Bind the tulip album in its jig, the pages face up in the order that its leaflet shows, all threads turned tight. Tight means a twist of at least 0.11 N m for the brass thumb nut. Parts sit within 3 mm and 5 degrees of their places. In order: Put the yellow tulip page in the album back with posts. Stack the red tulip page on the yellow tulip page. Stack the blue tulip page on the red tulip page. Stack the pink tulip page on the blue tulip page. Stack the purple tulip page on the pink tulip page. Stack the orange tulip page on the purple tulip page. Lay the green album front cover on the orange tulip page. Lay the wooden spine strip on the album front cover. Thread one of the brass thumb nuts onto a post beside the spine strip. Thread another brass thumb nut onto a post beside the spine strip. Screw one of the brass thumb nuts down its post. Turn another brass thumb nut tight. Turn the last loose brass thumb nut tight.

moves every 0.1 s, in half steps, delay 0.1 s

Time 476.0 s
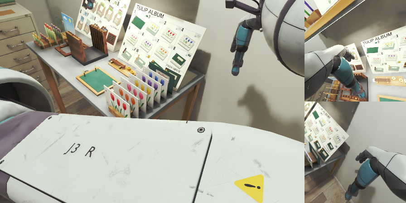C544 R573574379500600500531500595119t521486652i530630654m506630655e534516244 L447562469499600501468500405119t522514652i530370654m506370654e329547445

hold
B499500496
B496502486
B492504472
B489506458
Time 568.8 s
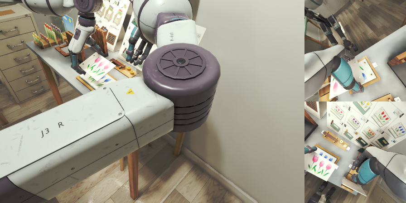C544 R489598409460581457555559559014t521541653i534575655m509575654e518546300 L437616432521595521565470570097t521501653i530382655m506384654e339555451

R541502474528500475500 L495524524479502522500
R543504473527502476500e527490425 L497524523481502521500
R543504473527502476500e523490427 L496524521481502521500
R540504472526500474500 L497524514486500517500
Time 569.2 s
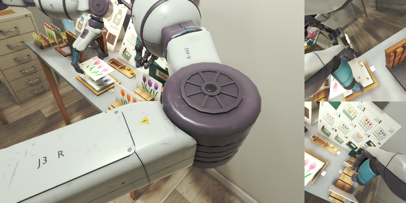C544 R499599404476594475564534569014t521541653i534575655m509575654e524544284 L435622436505600505569493572097t521501653i530382655m506384654e346558452

R540506472526500474500 L497530508494500511500
R541508474527500476500 L499526503
R538514473525500478500
R530522478519500483500 L500502500500500500500
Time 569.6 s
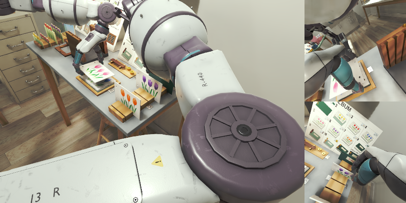C544 R509601399495600495568507573014t521541653i534575655m509575654e529547269 L434627438498600499570502572097t521501653i530382655m506384654e349561452

R517532488511500489500e506514473
R506532498
hold
hold
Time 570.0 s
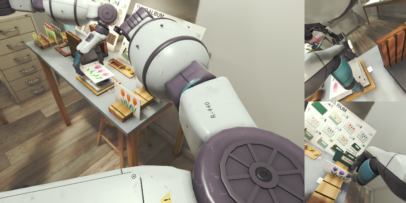C544 R512607397501600502568498573014t521541653i534575655m509575654e529550265 L434627438498600499570502572097t521501653i530382655m506384654e349561452

hold
hold
hold
R503514503498500501500 L500504500501498497500
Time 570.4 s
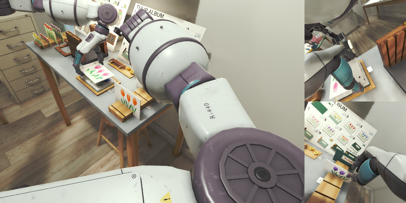C544 R512607397501600502568498573014t521541653i534575655m509575654e529549265 L434627438498600499570502572097t521501653i530382655m506384654e349561452

R505528507497498503500 L500506500502498495500
R504534505 L499508498502498495500
R501530502 L499506498502496495500
R500526500 L499506498502496495500
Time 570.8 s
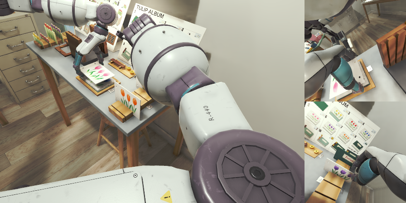C544 R513612398500600500567500574014t521541653i534575655m509575654e530553266 L434628438501600501568498573097t521501653i530382655m506384654e347561452

R500524500 L497506499500496496500
R500516500
R500506500 L500502500499500498500
hold
